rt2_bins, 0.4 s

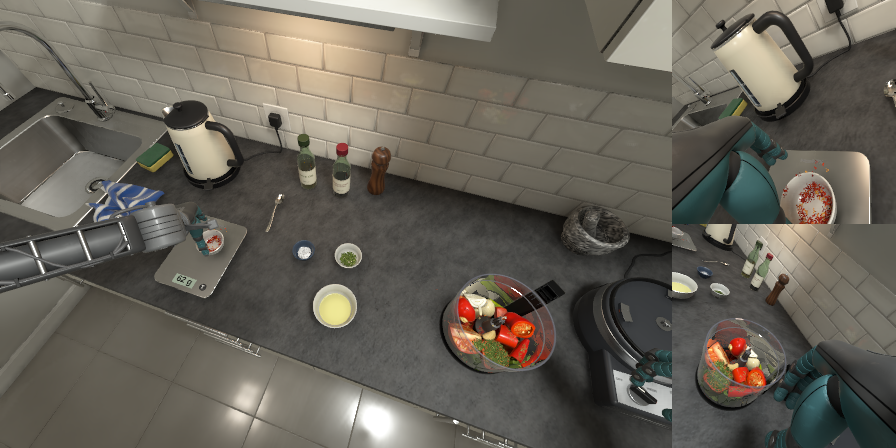R 302 -443 248, 0 0 -100, 91 42 0, 31, tips 15 24 125, 24 70 126, 6 70 126, -10 40 66. L 543 395 94, -1 1 -100, -87 -49 0, 90, tips 15 6 125, 24 -98 127, 6 -100 125, -10 -40 66. Base. Head 8 58. Camera 228 10 723, 53 7 -85, 14 -99 0

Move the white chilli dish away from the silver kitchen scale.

0 128 128 128 128 128 128 171 128 128 128 128 128 128 128 128 128 128 128 128 129 127 120 128 128 128 14 128 128 128 128 128 128 128 128 128 128 128 128 128 128 128 128 128
